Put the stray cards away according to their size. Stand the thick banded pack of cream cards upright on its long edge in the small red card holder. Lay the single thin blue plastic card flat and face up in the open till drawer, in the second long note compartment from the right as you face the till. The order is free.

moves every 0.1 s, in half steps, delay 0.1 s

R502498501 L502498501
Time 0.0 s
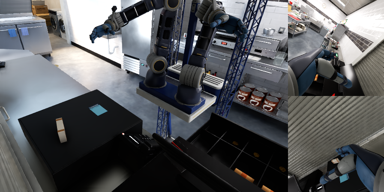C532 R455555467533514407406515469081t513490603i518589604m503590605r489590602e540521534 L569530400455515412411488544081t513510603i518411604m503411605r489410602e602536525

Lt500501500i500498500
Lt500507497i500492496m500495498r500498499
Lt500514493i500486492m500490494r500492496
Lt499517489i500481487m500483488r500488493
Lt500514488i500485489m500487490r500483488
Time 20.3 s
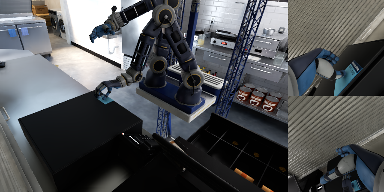C532 R455555467533514407406515469081t513490603i518589604m503590605r489590602e539521534 L450626447449577462561564546034t512483604i517437605m503436605r490436602e526533484

L510484524496500502500t501507501
L515474520493498507500
L529480528486494517500t500501500
L541494539480492525500t500497500
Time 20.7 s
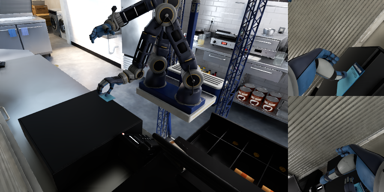C532 R455555467533514407406515469081t513490603i518589604m503590605r489590602e539521534 L453622453446573458558568544040t513489605i517437605m503436605r490436602e528533488

L547502545476490527500t500496500
L547506545476488527500
L540520537477490526500
L529534528478492524500
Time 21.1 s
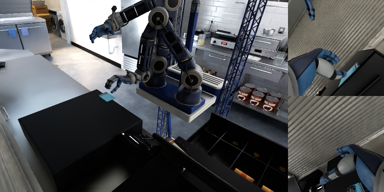C532 R455555467533514407406515469081t513490603i518589604m503590605r489590602e540521534 L461622460438556445542583536037t513486605i517437605m503437605r490436602e520539496

L519540518482492519500e435584562
L510534510488494514500e457572558
L505518503494498508500e480540535
hold
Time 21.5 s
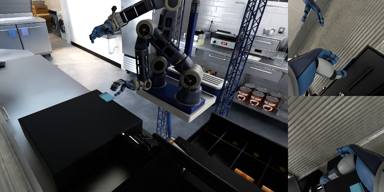C532 R455555467533514407406515469081t513490603i518589604m503590605r489590602e540521534 L465630464434538435527592526037t513485605i517437605m503437605r490436602e506557509

hold
hold
L495500494t500494500i500504501m500506500r500505500
L487500486e498506503
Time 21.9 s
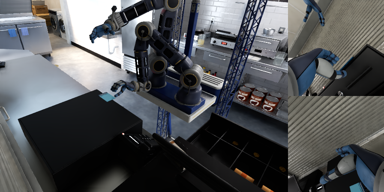C532 R455555467533514407406515469081t513490603i518589604m503590605r489590602e540521534 L465630464434537435527593526037t513485605i517437605m503437605r490436602e506557510

L484502481t500493499i500505500m500506499r500505500e497508508
L485500483t500493500i500507500m500506500r500505500e497508505
L485500483t500494500i500507500m500505500r500505500e494506498
L489500485500502500500i500506500m500505500r500505500
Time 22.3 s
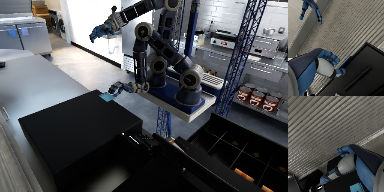C532 R455555467533514407406515469081t513490603i518589604m503590605r489590602e540521534 L462631460434538435527593526023t513478605i517443606m503444605r490442602e505558510

L494500491t500494500i500507500m500505500r500505500
Lt500494500i500507500m500505500r500505500
Lt500494500i500507500m500505500r500505500
Lt499494499i500507499m500505499r500505500
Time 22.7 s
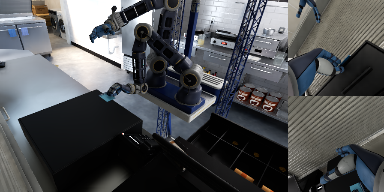C532 R455555467533514407406515469081t513490603i518589604m503590605r489590602e539521534 L460631458433538436527593526009t513471605i517451606m503450605r490448602e504559509

Lt499494499m500505500r500505500
Li500502499m500505500r500505500
Lt501496499i500504499m500500499r500508500
Lt501490496i499508497m500501498
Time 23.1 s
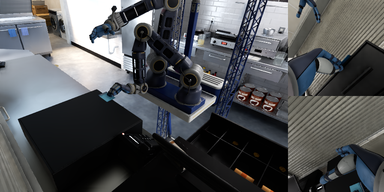C532 R455555467533514407406515469081t513490603i518589604m503590605r489590602e540521534 L460631458433538436527593526000t512467605i518455606m503455606r490455602e504559509

Lt502483493i499511496m500502498r500505499
Lt502482492i499511495m500503498
L503494502500498500500t502483493r501505498
L505476503502496501500i499511495
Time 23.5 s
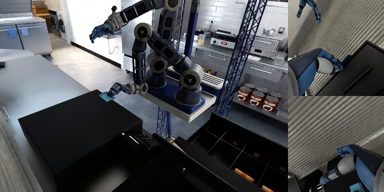C532 R455555467533514407406515469081t513490603i518589604m503590605r489590602e540521534 L460631458433537435527593526000t513466604i518457606m503456604r489458603e504559509

L510454502504492501500
L525440485506482499500m501501500
L538438463507472497500
L547448440507468497500
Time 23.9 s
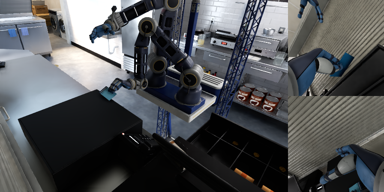C532 R455555467533514407406515469081t513490603i518589604m503590605r489590602e539521534 L463621456440540430525592531000t513465604i517456605m504457603r489460603e514546506

L554458426507466500500
L559464422507464500500
L564464422507464500500
L567466425509464501500
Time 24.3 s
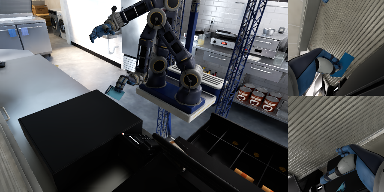C532 R455555467533514407406515469081t513490603i518589604m503590605r489590602e539521534 L475612439460545420516589542000t513465604i517456606m504457604r489460603e523537497

L569468426509464501500
L570468427509464501500
L572470428510464502500
L577474432510464502500
